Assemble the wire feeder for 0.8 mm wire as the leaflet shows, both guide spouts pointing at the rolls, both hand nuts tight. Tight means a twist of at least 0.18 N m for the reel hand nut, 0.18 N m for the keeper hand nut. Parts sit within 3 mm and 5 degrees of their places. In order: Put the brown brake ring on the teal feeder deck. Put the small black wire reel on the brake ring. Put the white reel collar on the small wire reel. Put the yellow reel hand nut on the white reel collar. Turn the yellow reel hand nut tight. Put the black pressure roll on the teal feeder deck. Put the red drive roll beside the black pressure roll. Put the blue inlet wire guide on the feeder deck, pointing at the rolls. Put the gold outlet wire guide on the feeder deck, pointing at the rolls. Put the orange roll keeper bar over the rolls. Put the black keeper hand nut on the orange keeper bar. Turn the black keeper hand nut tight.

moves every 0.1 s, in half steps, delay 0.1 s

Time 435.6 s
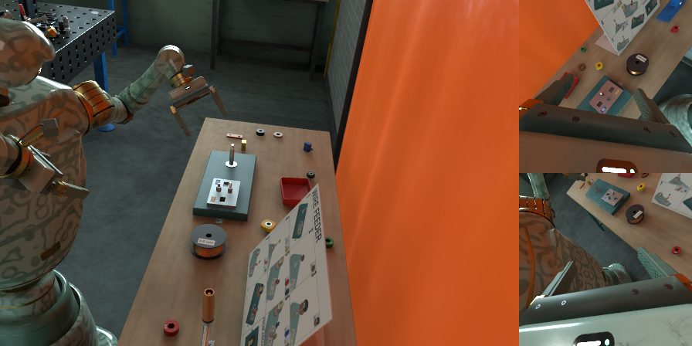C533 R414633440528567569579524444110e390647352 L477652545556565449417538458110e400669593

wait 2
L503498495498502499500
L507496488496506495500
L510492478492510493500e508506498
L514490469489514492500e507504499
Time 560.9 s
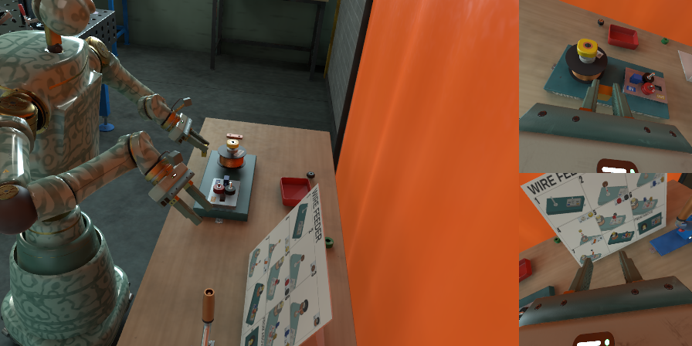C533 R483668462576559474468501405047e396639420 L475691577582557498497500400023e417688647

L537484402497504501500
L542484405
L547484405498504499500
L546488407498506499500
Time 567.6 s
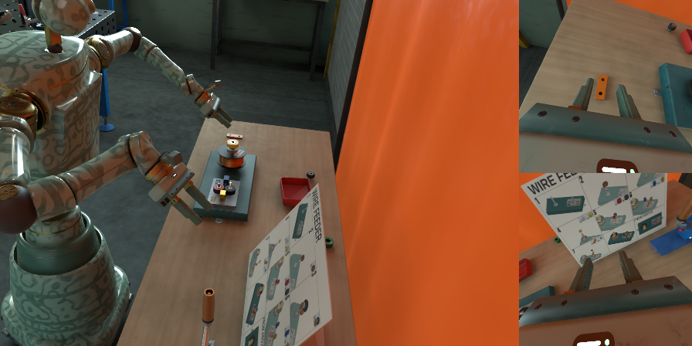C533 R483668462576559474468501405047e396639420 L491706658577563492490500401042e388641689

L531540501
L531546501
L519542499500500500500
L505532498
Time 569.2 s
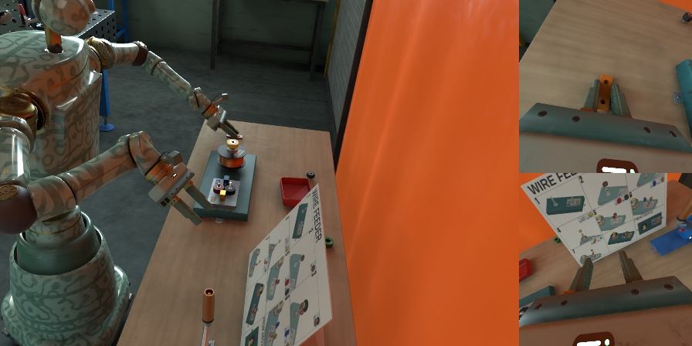C533 R483668462576559474468501405047e396639420 L498719657577563492490500401021e394653685

L487450502
L483424502
L478406499
L475400496
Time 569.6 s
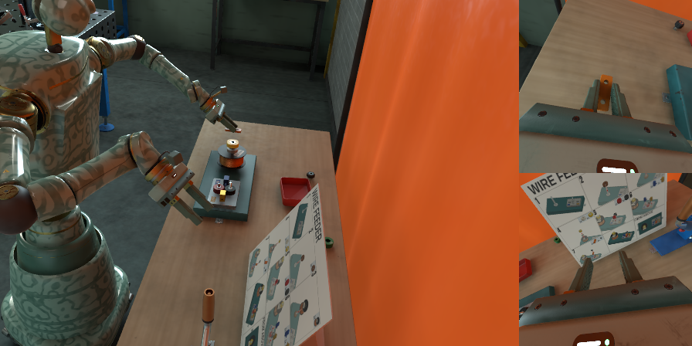C533 R483668462576559474468501405047e396640420 L495709658577563492490500401021e391646687

L477400488
L482410465
L485424440
L493452417
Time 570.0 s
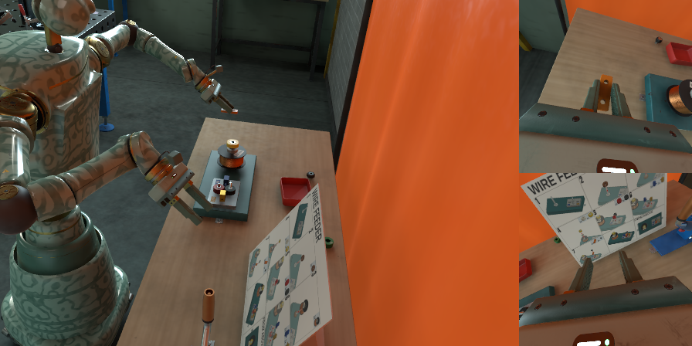C533 R483668462576559474468501405047e396639420 L491688654577563492490500400021e386634690

L500476402
L504488400
L505496398e571564470
L506498396500498500500
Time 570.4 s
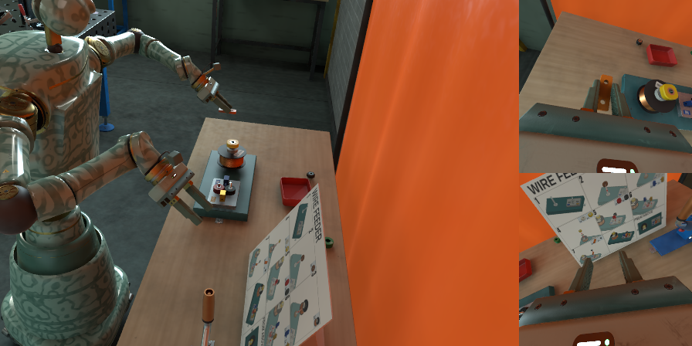C533 R483668462576559474468501405047e396640420 L490681634577563492490500400021e394643687

L505498398
L503498397
L503498397
L504498395498498499500
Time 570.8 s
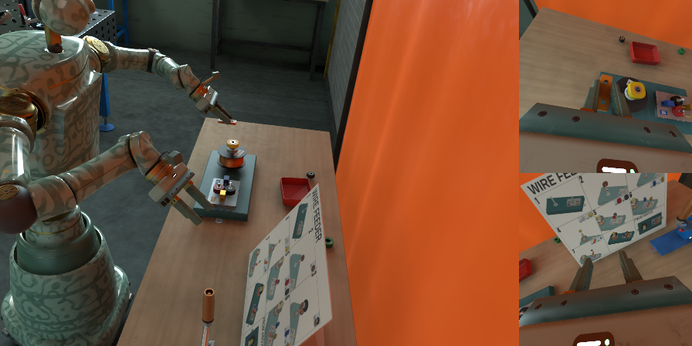C533 R483668462576559474468501405047e396639420 L491681611577563493491500400021e412658676

L506498396
L505498398
L505498398
L503498397
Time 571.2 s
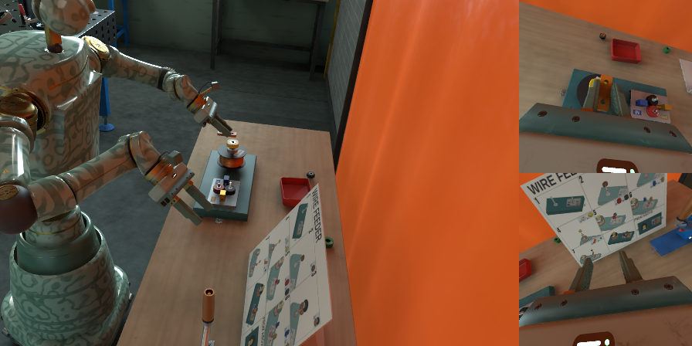C533 R483668462576559474468501405047e396639420 L493681587577563493492499400021e428667657

L504498395500498500500
L504498395
L503502397
L503520406498500499500
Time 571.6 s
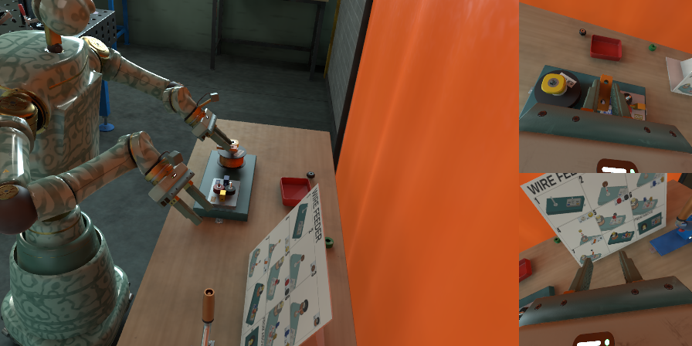C533 R483668462576559474468501405047e396639420 L494681564577563494493500400021e439671634

L502542421
L501556453
L499558481
L499544497
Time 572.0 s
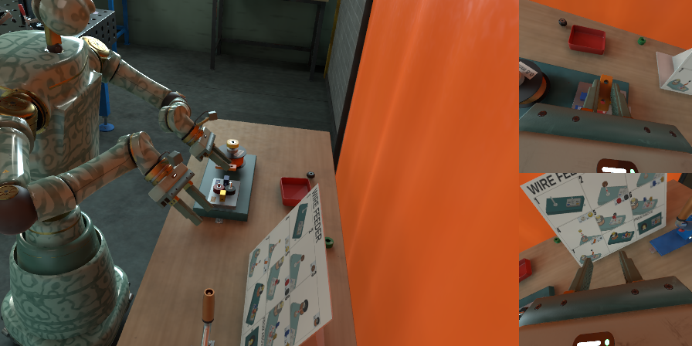C533 R483668462576559474468501405047e396639420 L494688547578562495493500400021e440673619

L499526502
L499512502
hold
hold
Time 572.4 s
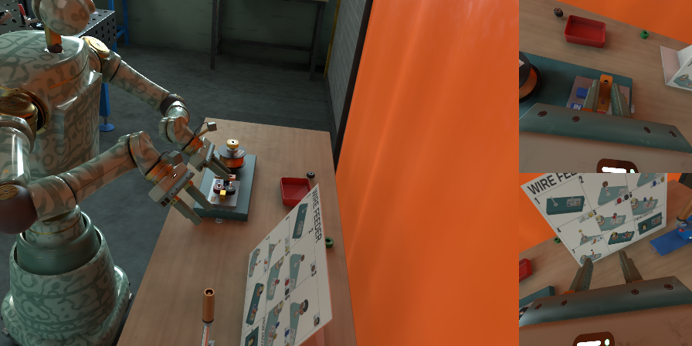C533 R483668462576559474468501405047e396639420 L494695547578562494493499400021e439675620

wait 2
L499502497
L499506497
L499510497
L499510497503500499500
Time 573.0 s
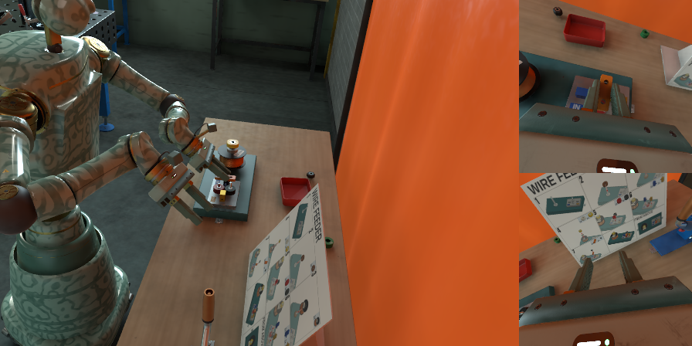C533 R483668462576559474468501405047e396639420 L494696546578562494493499400021e439676620

L498510499
L500514500500500500500
L500518500
L499518502
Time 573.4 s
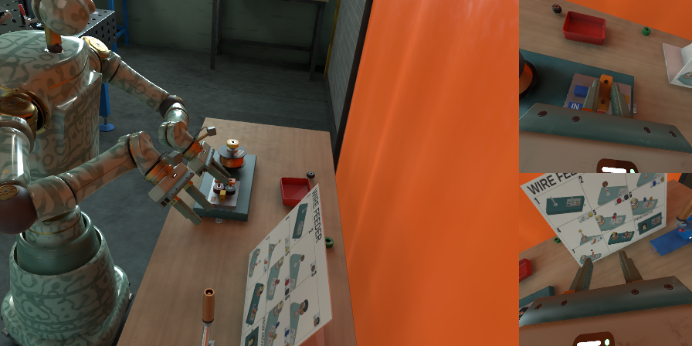C533 R483668462576559474468501405047e396639420 L494699546578562495493500400021e439676619

L497520501
L498518499
L500510500
hold
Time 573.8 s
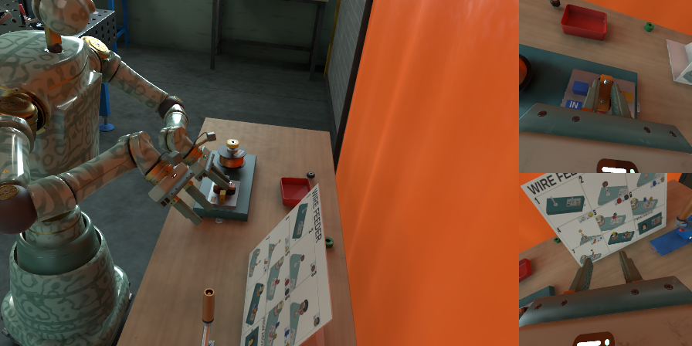C533 R483668462576559474468501405047e396639420 L494703546578562495493500400021e438678620

hold
L497504501500500500510
hold
hold
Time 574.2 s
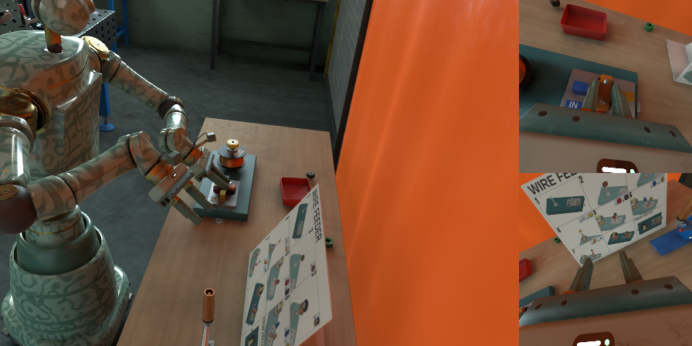C533 R483668462576559474468501405047e396639420 L494704546578562494493500400031e438678620

L500498500
L499488502
L496470503
L494450503
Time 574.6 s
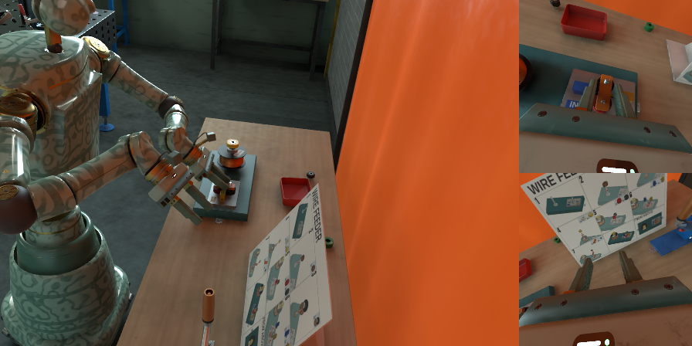C533 R483668462576559474468501405047e396639420 L494702546578562494493500400031e438678620

L491432504
L490420506
L489414508
L489416508
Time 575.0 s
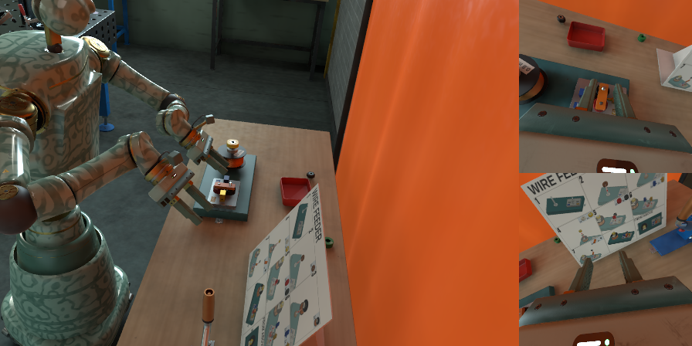C533 R483668462576559474468501405047e396639420 L492687547578562494493500400031e439675619

L490422506
L493436505
L495452504
L497470501
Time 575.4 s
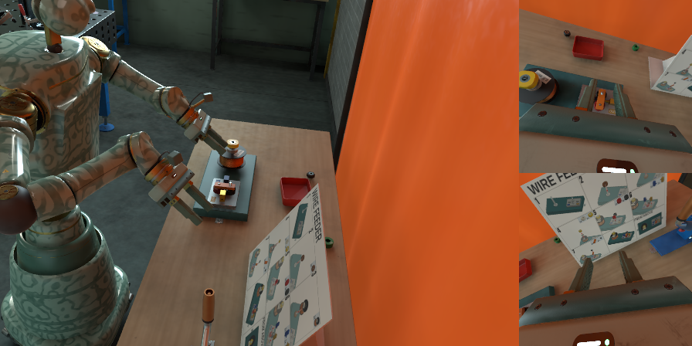C533 R483668462576559474468501405047e396639420 L490671548578562494493500400031e442672616

hold
hold
hold
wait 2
L497500501
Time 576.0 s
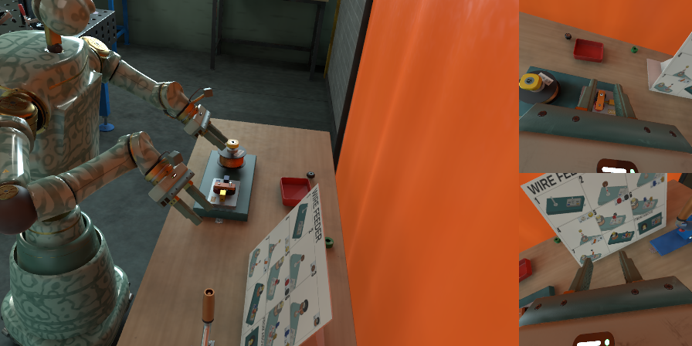C533 R483668462576559474468501405047e396639420 L490669548578562495493500400031e442671614

hold
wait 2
B501500498
B504501492
L500500500 B508502485
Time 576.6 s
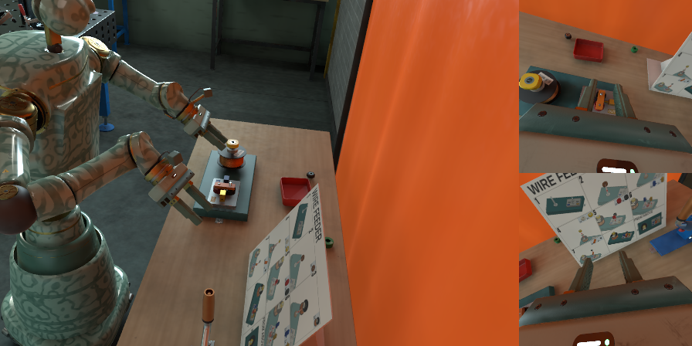C533 R483668462576559474468501405047e396639420 L490669548578562494493500400031e443671614

B512503477
B515504469
B518504463
B521504458
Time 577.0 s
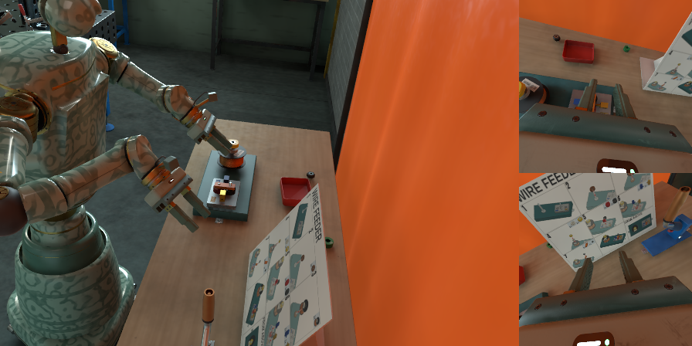C533 R481668454574559469461501408047e392639418 L494669539577562489486500401031e452671609

B523505454
B524505452
B524505451
B524505451
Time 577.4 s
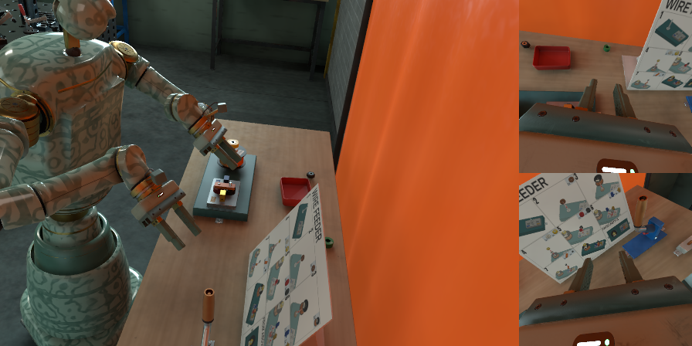C533 R476668437569559459449501414047e383639414 L501669521575562479473500404031e468671595

B524505453
B522505457
B519504461
B517504466
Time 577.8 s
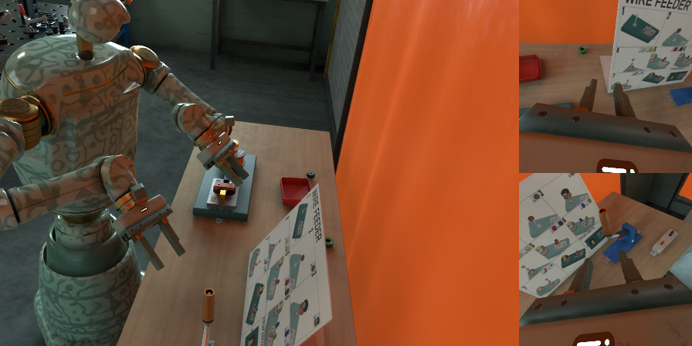C533 R469668421563559450437501422047e373639412 L506669500571562468459500409031e484671579

B514503472
B510502480
B505501489
hold
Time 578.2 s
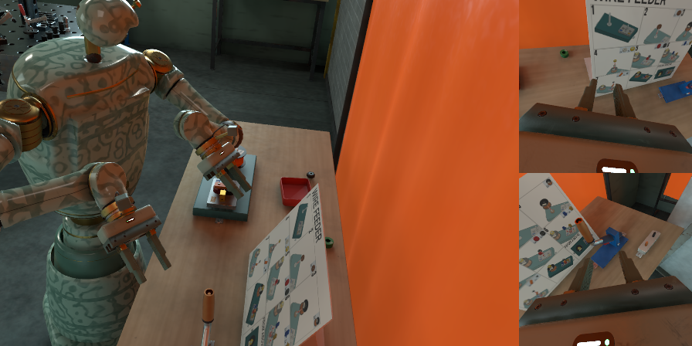C533 R463668412558559444430501428047e367639411 L507669487568562462451500413031e491671567

hold
hold
hold
hold
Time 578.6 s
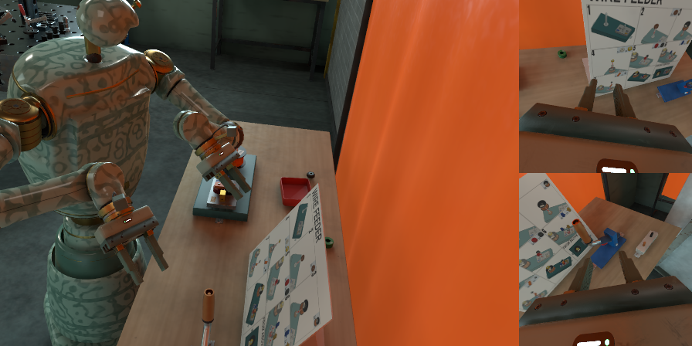C533 R462668412558559444430501429047e366639411 L506669487568562461451500413031e492671567

hold
L512506525504486509500
L527516551508472518503
L537522570511460526500e509494514
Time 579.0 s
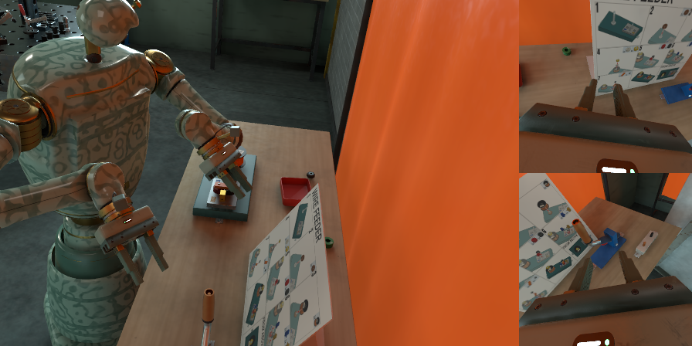C533 R462668412558559444430501429047e366639411 L508670490567566468457500410031e491672567

L544526583510452533500e557428547
L547526594508446536500e579384572
L550528602506442540500e565386581
L548526601502440542500e540408581
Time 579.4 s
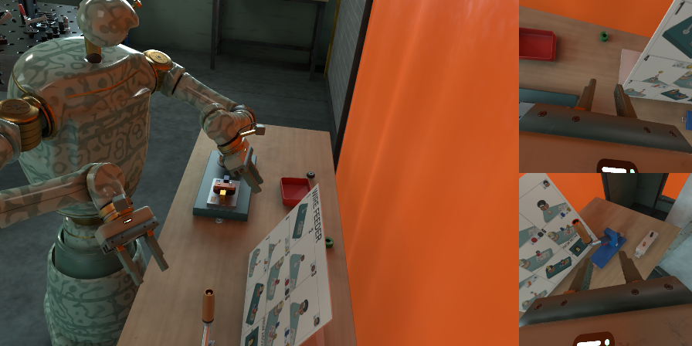C533 R463668412558559444430501429047e366639411 L518677509556583496493499400034e500660575

L545524597496440541504e524432581
L544524595492442536500e513462577
L548526592490444531500e503488574
L549524590488442526500e497502569
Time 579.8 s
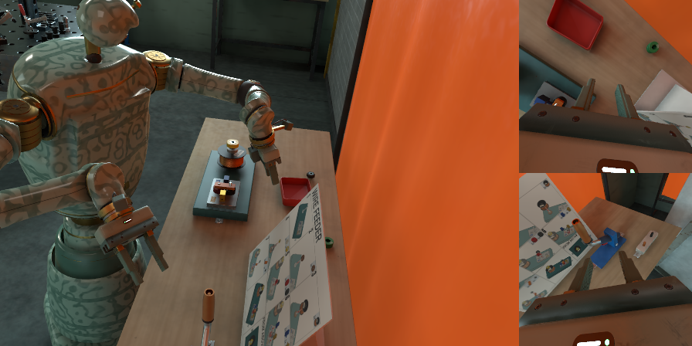C533 R462668412558559444430501429047e366640411 L529683530528596511538500407038e506646593

L547522589489442521504
L548522587487442516500
L553524588489442512500
L554524586491444509500
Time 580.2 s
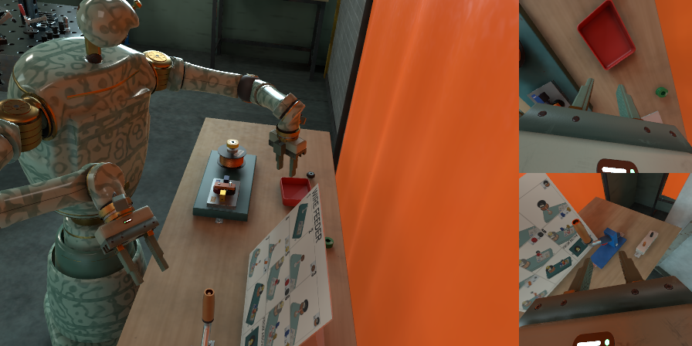C533 R463668412558559444430501429047e366639411 L540688550508599509575500434042e505646608

L554522586493444505503
L553522588494442503500
L553524588495442502500
L555522587496442500500
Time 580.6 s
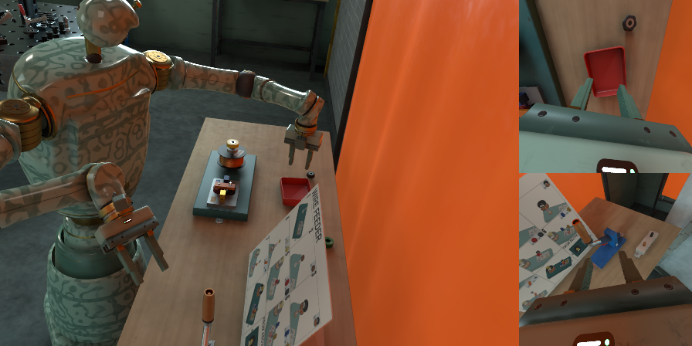C533 R463668412558559444430501429047e366639411 L552693569501600504596501472045e502647618

L556524585496444500503
L550530579496448500500
L546538570496454498500
L528542545499470497500
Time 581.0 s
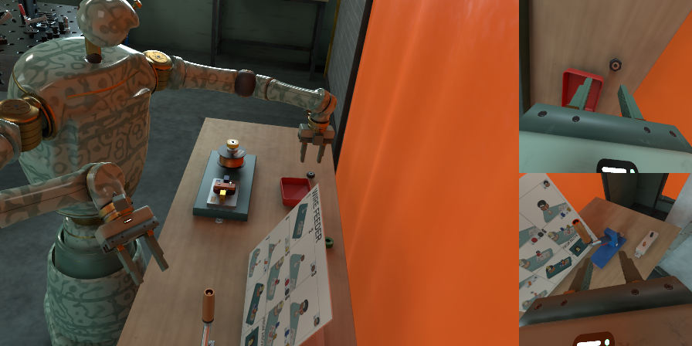C533 R463668412558559444430501429047e366639411 L564700588499600500599501514048e501648622

L509542516499488497500
L502526501
hold
hold
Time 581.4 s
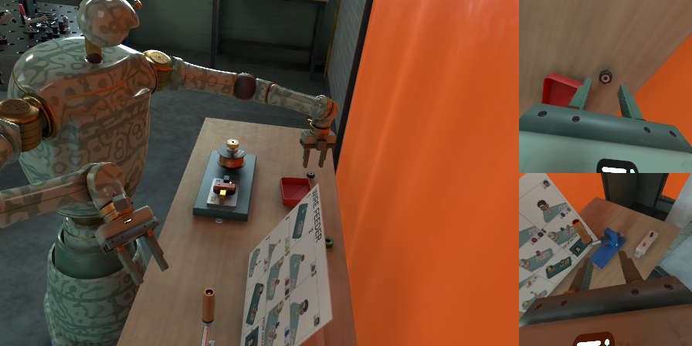C533 R463668412558559444430501429047e366640411 L567707592500600500597500523048e500651621

hold
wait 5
L500512500500498500500
L499528502500494500500
L499540502500492500500
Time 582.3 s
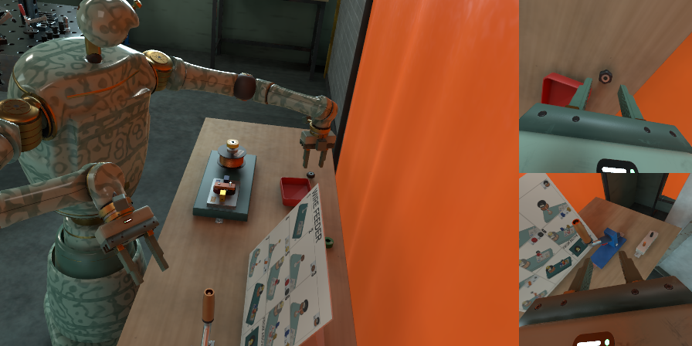C533 R463668412558559444430501429047e366639411 L567708592500600500597500523048e500651621

L499544502500494500500
L498538499
L498526499
L499512502
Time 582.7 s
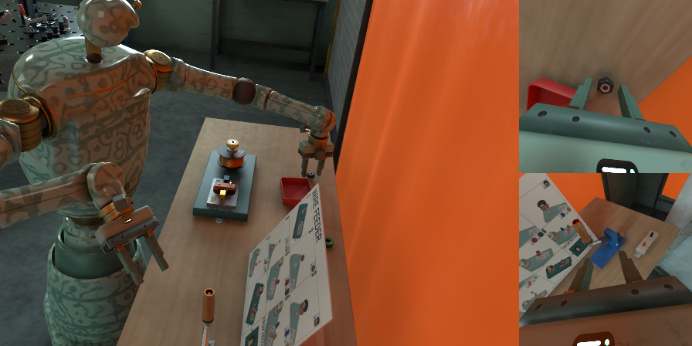C533 R463668412558559444430501429047e366640411 L567717592500600500596500527048e500655620

hold
hold
L500498500500500500460
L500500500500500500460
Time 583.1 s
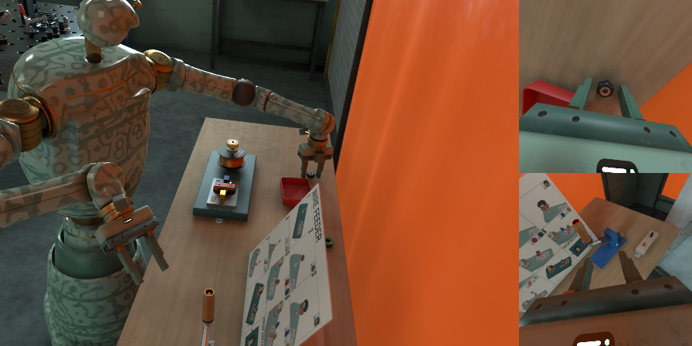C533 R463668412558559444430501429047e366639411 L567719592500600500596500527048e500655619

L498500499500500500460
L498500499500500500490
L500500500500500500490
L500500500500500500490
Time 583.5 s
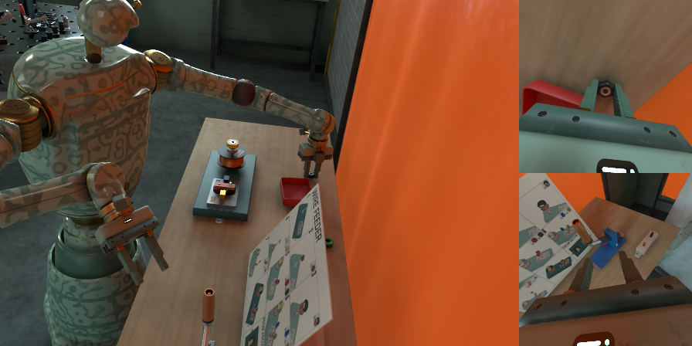C533 R463668412558559444430501429047e366639411 L567719592500600500596500527027e500656619

hold
hold
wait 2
L498476499500498500500
L493450496500496500500
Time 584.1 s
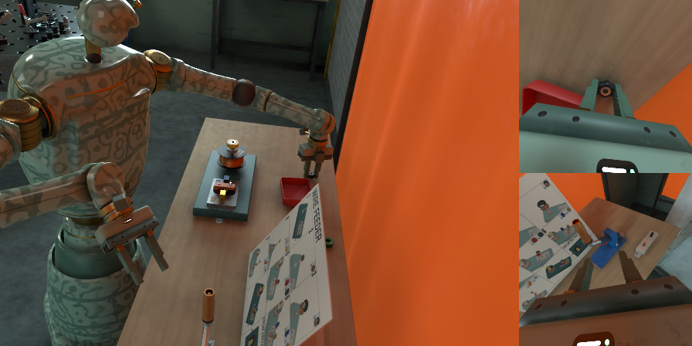C533 R463668412558559444430501429047e366640411 L567718592500600500596500527027e500656619

L474436486500486500500
L453438473500474500500
L442456464499468502500
L438476460499464502500
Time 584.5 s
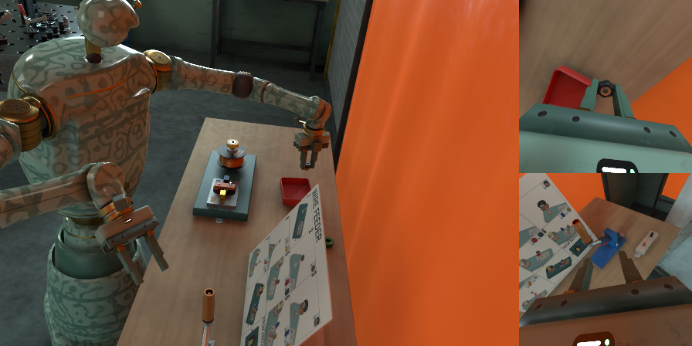C533 R463668412558559444430501429047e366639411 L560706587501600500591499541027e499651626

L433488459501464503500
L433490459501462503500
L434488458499462502500
L434488458499464502500
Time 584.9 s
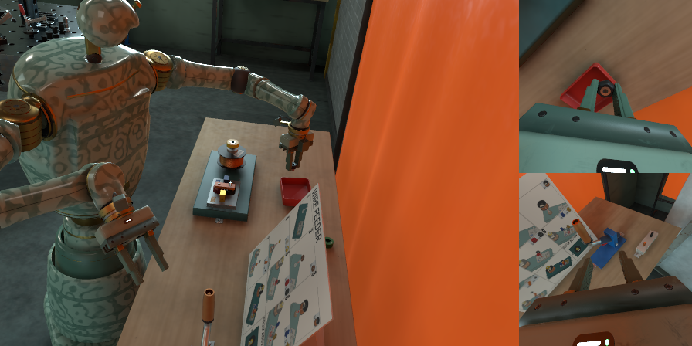C533 R463668412558559444430501429047e366640411 L546703578501600500576499564027e496649631

L434488458499464502500
L434490458499462502500
L434490458499462502500
L434488458499462502500
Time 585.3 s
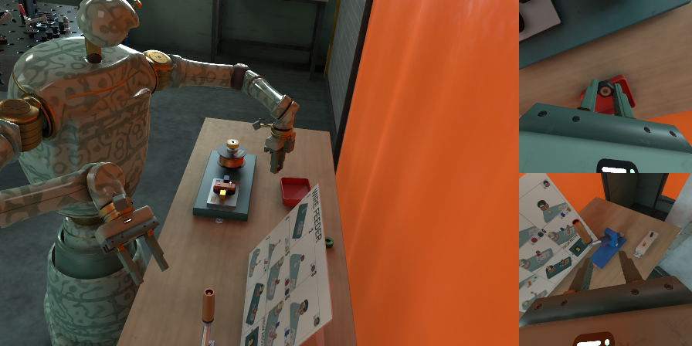C533 R463668412558559444430501429047e366640411 L532701569501600500556500583027e496647633

L434488458499462502500
L434488458499464502500
L434490458499464502500
L436490459500464500500
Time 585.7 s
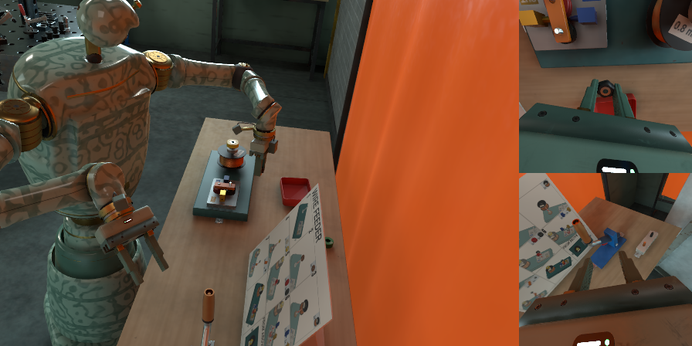C533 R463668412558559444430501429047e366640411 L517698559500600499530501595027e498645630

L436488459500464500500
L437490461499464502500
L446492466499468502500
L458492473499474502500
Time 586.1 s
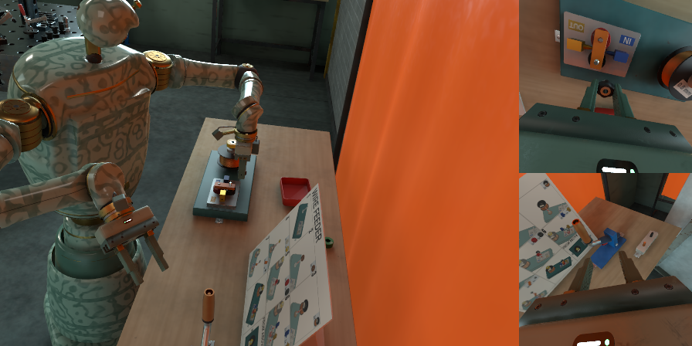C533 R463668412558559444430501429047e366639411 L503696551500600499503501600027e501644624

L468492480499482502500
L474494486500486500500
L486498492
hold
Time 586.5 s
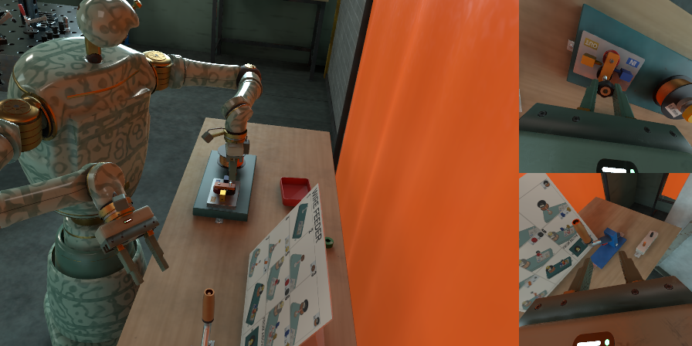C533 R463668412558559444430501429047e366640411 L497695546500600499490501599027e503642619

L500500500
hold
hold
L498502499
L499506497
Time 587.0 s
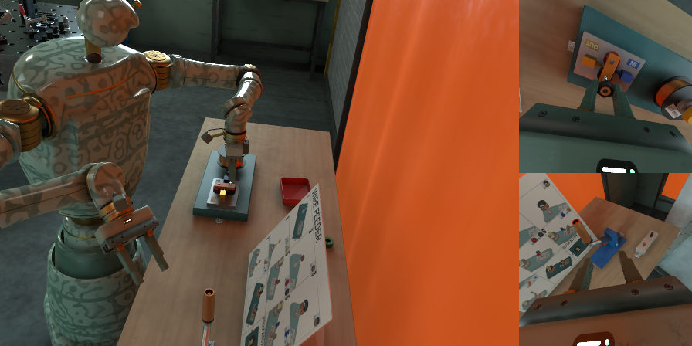C533 R463668412558559444430501429047e366639411 L497695546500600499490501599027e503642619

L499510497502500501500
L500512500
L500514500
L500514500
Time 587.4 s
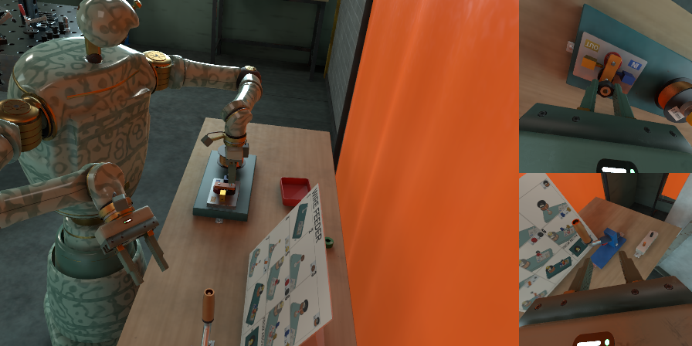C533 R463668412558559444430501429047e366639411 L497698546500600500490500599027e503643618

L500514500
L500510500
L498504499
hold
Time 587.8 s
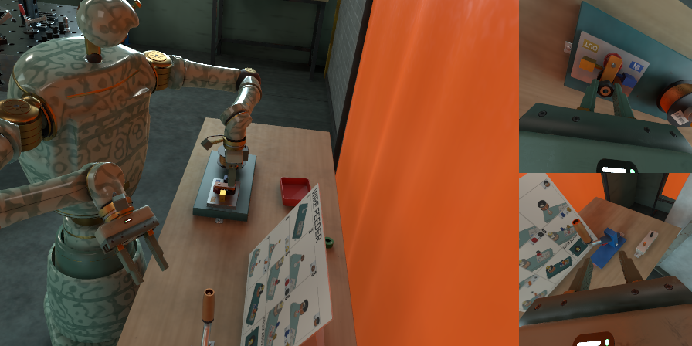C533 R463668412558559444430501429047e366639411 L497700546500600500490500599027e503645618

hold
L500502500498542499500
L500502500498584499500
L500502500498600499500e495522502
L500502500498602499500
